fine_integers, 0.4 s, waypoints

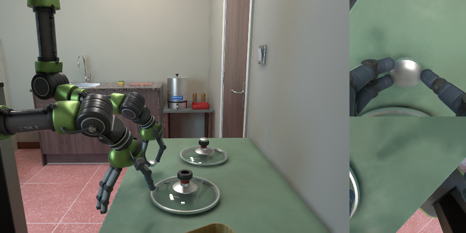R 457 -82 94, 0 0 -100, -64 -77 0, 126, tips 0 -75 145, 12 74 146, -12 74 146. L 433 241 53, 0 1 -100, 68 73 1, 31, tips 0 24 145, 12 -24 147, -12 -24 146. Base. Camera 685 -646 447, -17 96 -23, 98 18 -1
45709,-8166,9410,29515,-10664,-63,12610,0,-7489,14540,1152,7393,14635,-1151,7383,14644,43292,24066,5258,-11502,-29234,-124,3078,0,2388,14539,1152,-2392,14651,-1151,-2407,14644,0,0,0

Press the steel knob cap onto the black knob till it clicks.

45734,-8186,9394,29522,-10666,-71,12610,0,-7457,14511,1152,7386,14641,-1152,7358,14638,54589,13210,12642,-11919,-29002,-29,1584,0,1587,14339,1151,-1740,14515,-1152,-1710,14526,-6,0,2
